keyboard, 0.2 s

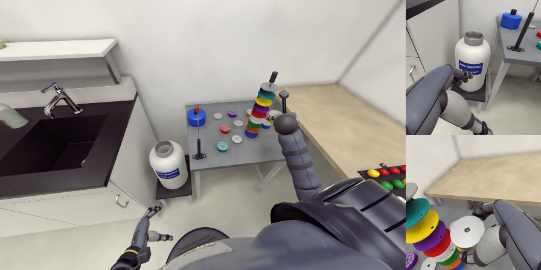R 354 440 495, -13 68 73, 99 0 17, 60, tips 15 9 125, 24 84 125, 6 84 125, -10 42 56, -22 42 51. L -151 625 90, 55 77 33, 52 0 -85, 96, tips 15 12 123, 21 -106 124, 4 -106 125, -13 -107 122, -28 -104 102. Base. Head -21 49. Camera 1135, 0 75 66, 100 0 0

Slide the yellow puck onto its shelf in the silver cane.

R> a8 r23 w10 e2 x15
